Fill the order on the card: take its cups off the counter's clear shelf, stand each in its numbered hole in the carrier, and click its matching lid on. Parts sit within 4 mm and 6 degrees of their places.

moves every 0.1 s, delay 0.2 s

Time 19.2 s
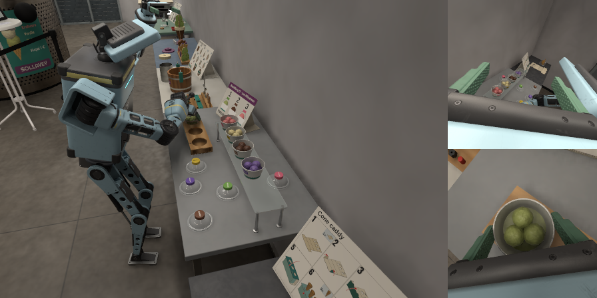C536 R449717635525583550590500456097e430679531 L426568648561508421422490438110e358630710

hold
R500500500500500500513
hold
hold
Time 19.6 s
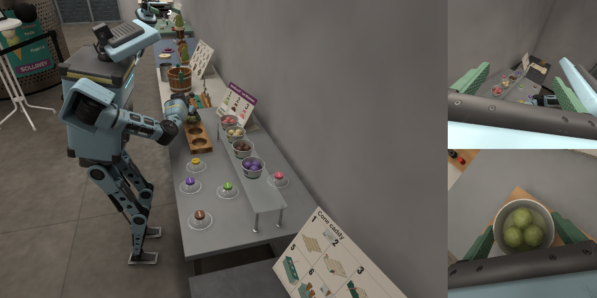C536 R449717635525583551590500456103e430679531 L426568648561508421422491438110e358630710

hold
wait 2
R499491497
R498480494e504497497
R498467490500501500500
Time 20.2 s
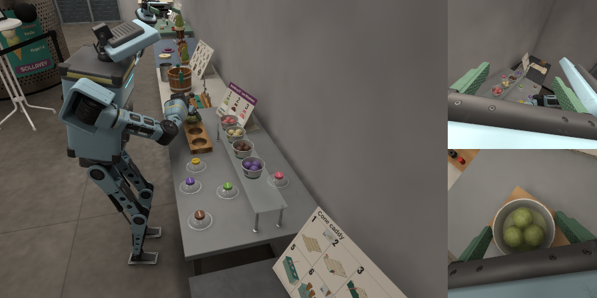C536 R449716635525583550590500456110e430679530 L426568648561508421422491438110e358630710

R499459483500502501500
R507464471499504501500
R518475460499506501500
R524483454499508501500
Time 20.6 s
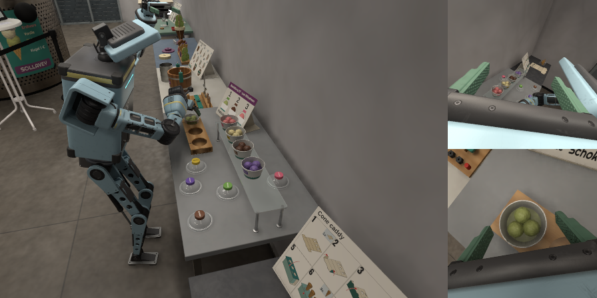C536 R448701629525583550589500454110e435675525 L426568648561508421422491438110e358630710

R526486453499509501500
R526488453499510501500
R527489453500511501500
R527488452499511500500
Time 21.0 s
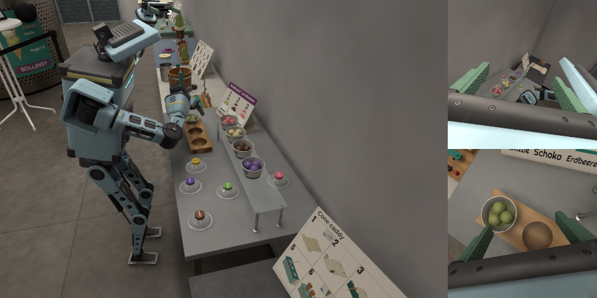C536 R460693606531584545582501442110e439673510 L426568648561508421422491438110e358630710

R526488452499511501500
R526487453499511501500
R526488452499511501500
R526488453499511501500
